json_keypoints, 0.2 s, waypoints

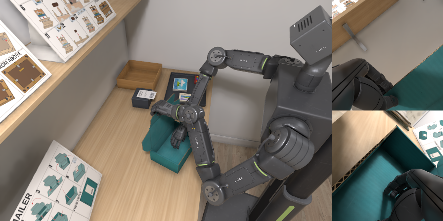R 451 -30 815, 2 0 -100, 23 97 1, 50, tips 12 8 105, 18 70 106, 3 71 105, -10 71 102, -23 73 92. L 550 49 1088, 56 -9 -82, -81 12 -57, 0, tips 13 -30 104, 18 -41 105, 4 -43 104, -11 -43 102, -22 -48 91. Base. Camera 252 688 1763, 27 -68 -69, -93 -38 1
{"right": {"points": [448.1, -30.5, 935.0, 442.7, -64.3, 814.9, 458.5, 3.4, 815.2], "thumb": [12.3, 8.4, 104.8], "index": [17.7, 69.7, 105.6], "middle": [2.6, 71.3, 105.5], "ring": [-10.3, 70.8, 102.2], "little": [-23.2, 72.9, 91.6]}, "left": {"points": [483.0, 59.6, 1186.3, 542.2, 49.9, 1082.0, 558.5, 47.4, 1093.3], "thumb": [12.8, -29.9, 104.5], "index": [17.8, -41.2, 105.0], "middle": [4.2, -42.5, 103.7], "ring": [-11.0, -42.9, 102.2], "little": [-22.5, -48.3, 91.2]}, "base": [0.0, 0.0, 0.000]}

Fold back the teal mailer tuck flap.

{"right": {"points": [447.8, -33.4, 922.3, 442.3, -66.7, 802.1, 458.0, 0.3, 802.5], "thumb": [13.9, 10.2, 104.7], "index": [17.5, 70.1, 105.7], "middle": [2.6, 73.1, 106.3], "ring": [-10.2, 70.8, 102.2], "little": [-23.2, 72.7, 91.1]}, "left": {"points": [473.5, 60.5, 1175.8, 543.6, 50.1, 1078.4, 558.5, 47.9, 1091.4], "thumb": [16.6, -58.9, 90.2], "index": [16.0, -26.1, 98.0], "middle": [4.2, -39.0, 101.7], "ring": [-10.1, -38.6, 100.2], "little": [-22.4, -48.0, 91.3]}, "base": [0.0, -0.1, 0.000]}
